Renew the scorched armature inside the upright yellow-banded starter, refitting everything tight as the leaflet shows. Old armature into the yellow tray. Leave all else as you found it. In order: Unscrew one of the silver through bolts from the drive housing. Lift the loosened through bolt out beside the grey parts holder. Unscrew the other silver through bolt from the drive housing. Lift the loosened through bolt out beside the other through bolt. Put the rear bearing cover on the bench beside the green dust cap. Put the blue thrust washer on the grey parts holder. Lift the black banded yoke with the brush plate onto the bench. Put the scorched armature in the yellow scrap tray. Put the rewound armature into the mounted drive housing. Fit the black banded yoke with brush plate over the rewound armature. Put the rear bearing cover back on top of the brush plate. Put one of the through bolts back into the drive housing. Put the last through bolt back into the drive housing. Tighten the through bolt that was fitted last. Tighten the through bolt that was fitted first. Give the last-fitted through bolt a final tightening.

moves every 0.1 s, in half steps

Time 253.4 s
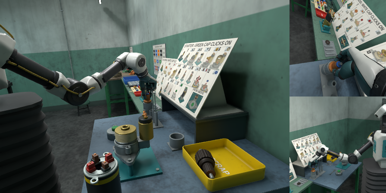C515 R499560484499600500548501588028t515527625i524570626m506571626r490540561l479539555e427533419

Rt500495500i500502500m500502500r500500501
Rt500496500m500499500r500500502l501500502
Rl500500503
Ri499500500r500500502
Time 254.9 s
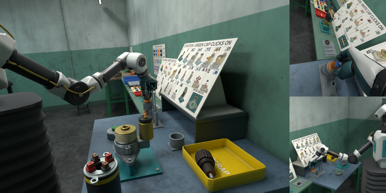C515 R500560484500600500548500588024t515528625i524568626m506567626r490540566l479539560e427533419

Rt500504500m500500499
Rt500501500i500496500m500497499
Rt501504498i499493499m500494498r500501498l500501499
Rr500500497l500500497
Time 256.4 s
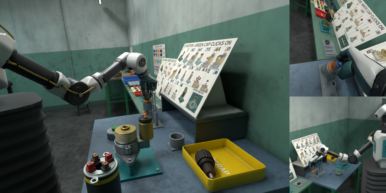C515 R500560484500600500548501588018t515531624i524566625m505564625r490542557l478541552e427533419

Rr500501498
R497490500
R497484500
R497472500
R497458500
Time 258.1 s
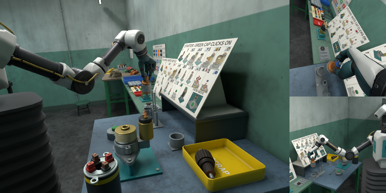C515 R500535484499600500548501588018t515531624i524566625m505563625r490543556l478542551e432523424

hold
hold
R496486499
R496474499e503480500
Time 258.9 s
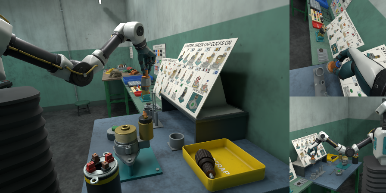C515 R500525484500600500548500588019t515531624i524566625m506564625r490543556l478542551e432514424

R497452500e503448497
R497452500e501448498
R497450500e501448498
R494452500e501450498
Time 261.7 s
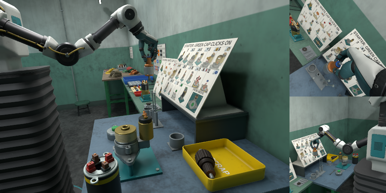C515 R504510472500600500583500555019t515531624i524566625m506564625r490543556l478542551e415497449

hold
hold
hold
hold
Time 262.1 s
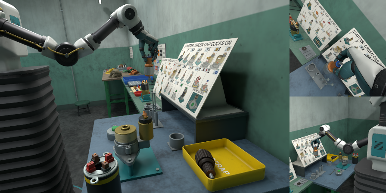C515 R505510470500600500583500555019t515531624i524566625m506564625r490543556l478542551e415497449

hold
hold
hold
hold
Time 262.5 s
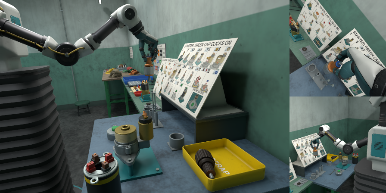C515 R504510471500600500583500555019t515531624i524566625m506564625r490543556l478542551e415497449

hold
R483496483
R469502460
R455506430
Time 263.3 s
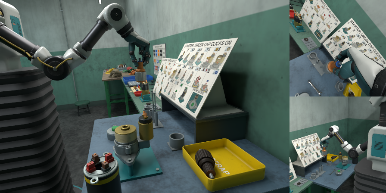C515 R493513446501600500583499556019t515531624i524566625m506564625r490543556l478542551e410510431

R478494391499498502500
R479492390499496502500
R479490390
R479492390502498501500
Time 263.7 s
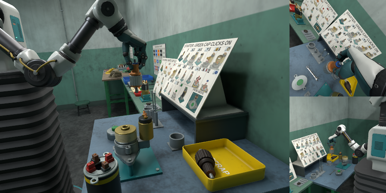C515 R489513422500600500582500557019t515531624i524566625m506564625r490543556l478542551e408513406

R481492391500498500500
R479490390500496500500
R479492392
R480500398
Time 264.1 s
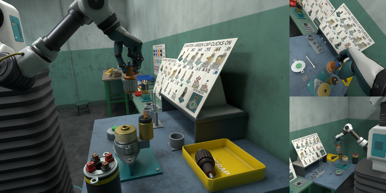C515 R486513402500600500581500559019t515531624i524566625m506564625r490543556l478542551e400507378

R479508405500498500500
R481518421
R485528434
R487532451
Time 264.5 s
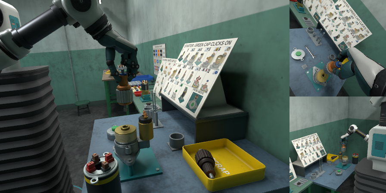C515 R483518382500600500580500560019t515531624i524566625m506564625r490543556l478542551e390499361

R488528465i497481493m499486494
R492514482
hold
hold
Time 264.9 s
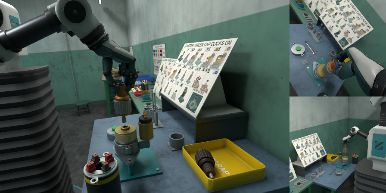C515 R481524376500600500580500560018t515531624i525566625m505563625r490543556l478542551e386497358

hold
hold
hold
hold
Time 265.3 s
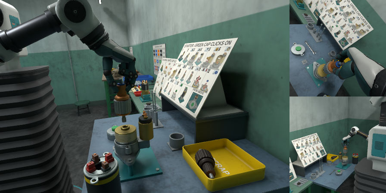C515 R481524376500600500580500560018t515531624i525566625m505563625r490543556l478542551e386497358

R497492503
R496496505
R498500506
R496502505
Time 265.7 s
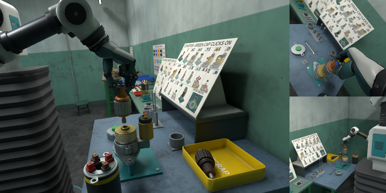C515 R481525376500600500580500560018t515531624i525566625m505563625r490543556l478542551e386497358

R497502503
R496502502
R497502503
R497504503
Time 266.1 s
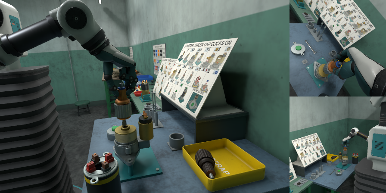C515 R481527376500600500580500560018t515531624i525566625m505563625r490543556l478542551e386498359

R497504503
R496504502
R496502502
R496502502
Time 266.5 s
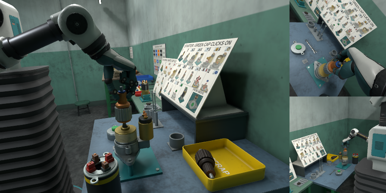C515 R481530376500600500580500560018t515531624i525566625m505563625r490543556l478542551e385500359

R499502502
R499504502
R497504503
R497504503
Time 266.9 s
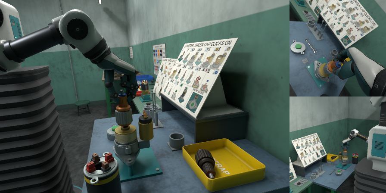C515 R481533376500600500580500560018t515531624i525566625m505563625r490543556l478542551e385501360

R496502502
R496498502
R496496502
R497496503
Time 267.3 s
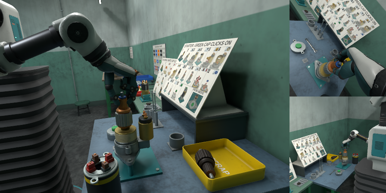C515 R481534376500600500580500560018t515531624i525566625m505563625r490543556l478542551e385501360

R497496503
hold
Ri496480493m501487495
hold
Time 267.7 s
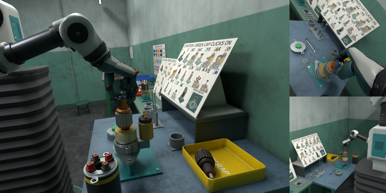C515 R481534376500600500580500560018t515531624i525566625m506564625r490543556l478542551e385502361

R499492502
hold
hold
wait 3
R496492502
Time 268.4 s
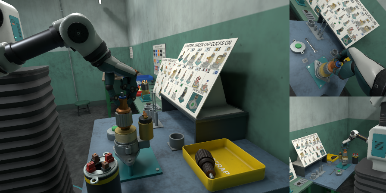C515 R481534376500600500580500560019t515531624i524566626m507564626r490543556l478542551e385502361

R494494500
hold
hold
hold
R496498502t502516495i498490497m500493497
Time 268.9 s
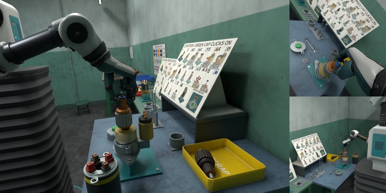C515 R481534376500600500580500560019t515531624i524566626m507564626r490543556l478542551e384501360

Rt500499500i500499500m500499500
R496496502t500498500i500502500m500502500
Rt500497500i500504500m500505500
Rt500491500i500510500m500511500r500499502l500499501
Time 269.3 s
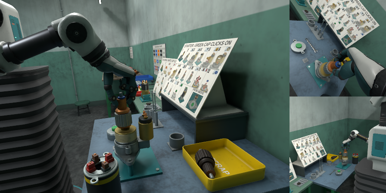C515 R481534376500600500580500560026t515527624i525569626m507568626r490543556l478542551e384501360

Rt500478500i499522499m500522499r500497503l501498505
Rt500470500i499529500m500527500r500498506l500499503
Rt500472499i499526499m500528499r500499504l501499505
Rt500482499i500514499l501499504
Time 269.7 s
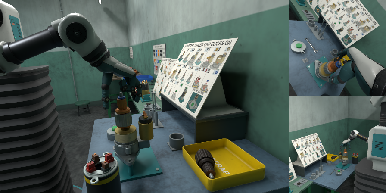C515 R481534376500600500580500560092t515494624i524603625m507600626r490540562l479540556e384501360

Rr500500502
Rm499502500r500500502l500500502
Rr500500502l500500502
Rr500500502
Rr500500502
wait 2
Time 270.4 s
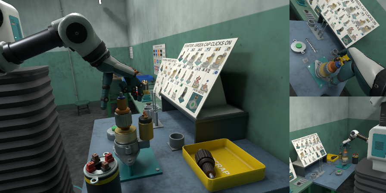C515 R481534376500600500580500560096t515490624i524604625m506605625r490540566l479539560e384501360

R499484502
R499466502
R499448502
R499438502
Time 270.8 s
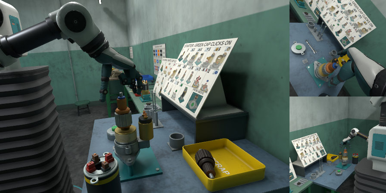C515 R481527376500600500580500560096t515490624i524604625m506605625r490540566l479539560e385499358

R493444483
R484464452
R477484422
R475500410
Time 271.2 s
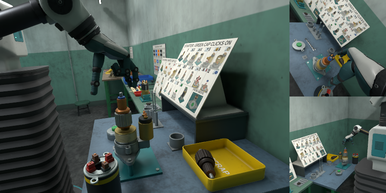C515 R478521364500600500580500560096t515490624i524604625m506605625r490540566l479539560e382488350

R473516408
R475532415
R477546422
R479558429
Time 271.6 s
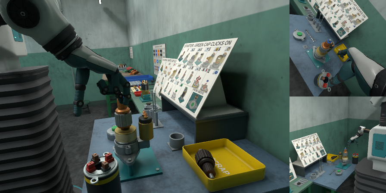C515 R473529346500600500580500560096t515490624i524604625m506605625r490540566l479539560e377478344

R483566437
R483572449
R489564467
R493550486
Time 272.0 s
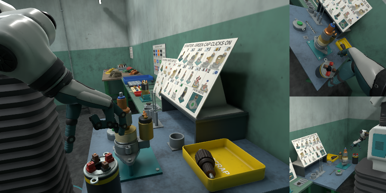C515 R471543336500600501580500560096t515490624i524604625m506605625r490540566l479539560e378485348

R496532499
R496512502
R497500503
hold
hold
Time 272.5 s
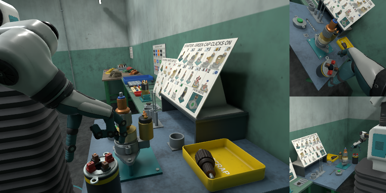C515 R470547336500600500580500560096t515490624i524604625m506605625r490540566l479539560e379488349

hold
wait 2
R499514502t500502500i500498500m500498500
R499534502
R499546504500502500500
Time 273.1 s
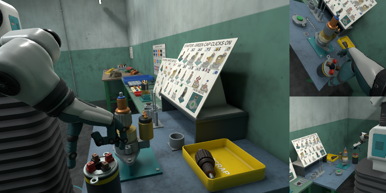C515 R471551336500600500580500560096t515492624i524602625m506603625r490540566l479539560e380491351

R499546502
R497542503
R497534503
R497520503
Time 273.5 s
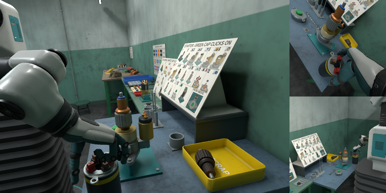C515 R471561336500600500581500559095t515492624i524602625m506603625r490540566l479539560e383496355

hold
hold
hold
Rt500508500i500493500m500495500
hold
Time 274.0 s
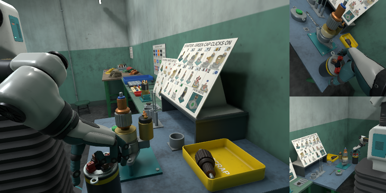C515 R471562336500600500581500559092t515494624i524600625m506602625r490540566l479539560e384496356

Rt500507500i500494500m500495500
Rt500507500i500494500m500495500
Rt500507500i500498500m500495500
Rt500507500m500495500
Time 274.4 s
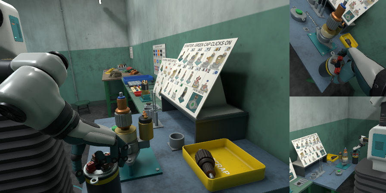C515 R471562336500600500581500559073t515505624i524594625m506594625r490540566l479539560e384496356

Rt500506500m500495500
Rt500503500i500497500m500499500
Rt500517500i499489501m500492500r500500499l500500498
Rt502532496i499481501m500484499r500500497
Rt503542491i498476500m500479497l501500497
Rr500500497
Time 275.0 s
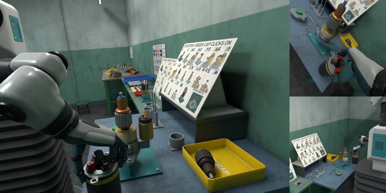C515 R471562336500600500581500559069t516508624i524593625m506592625r490540563l479539557e384496356

Rt503542490i498476499m500479497r500500497l501501498
Rr500500497l500500498
Rr500500497l500500498
hold
Rt502541490r500501497l500501498
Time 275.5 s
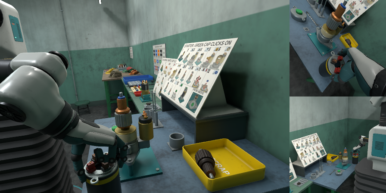C515 R471562336500600500581500559069t516509625i525593625m506592625r490540559l479540554e384496356

R497488503
R497476503
R499456502r499501499l500501498
R499434502
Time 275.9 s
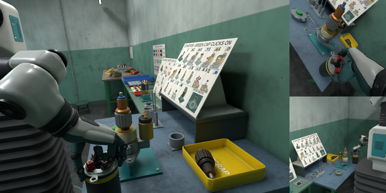C515 R471560335499600500581501559069t515508625i525592625m506592625r490541557l478541552e382495354

R498412506
R496386507r500501499
R498374511500496497500
R501372520498490499500
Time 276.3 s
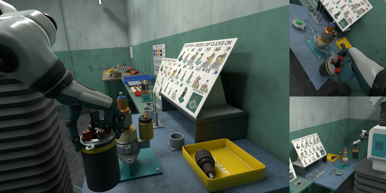C515 R471540336500600499580500560069t515508625i525592625m506592625r490542556l478542551e377483346

R502380531500486500500
R506382539503484500500
R506386542502482501500
R506384545500482500500
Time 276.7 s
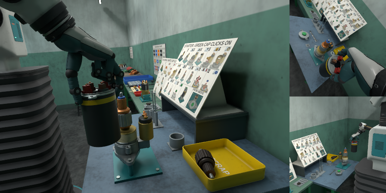C515 R473520342500600500574500568069t515508625i525592625m506592625r490542556l478542551e380475345

R507392551500482500500
R509402560501484498500
R514424576501488498500
R515452587500492500500
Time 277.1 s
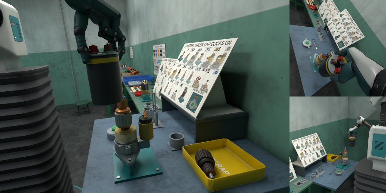C515 R476499355500600499564500577069t515508625i525592625m506592625r490542556l478542551e389478349

R517474594
R517484594t504541490i497476499r500501500
R514498576
R506520548
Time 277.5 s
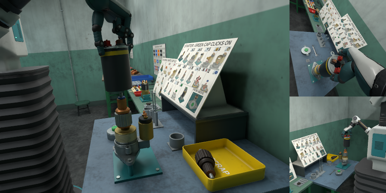C515 R480498374500600499563500578069t516508625i524593625m506592625r490543556l478542551e396486358

R500536521
R498544506
R496546502
R496546502
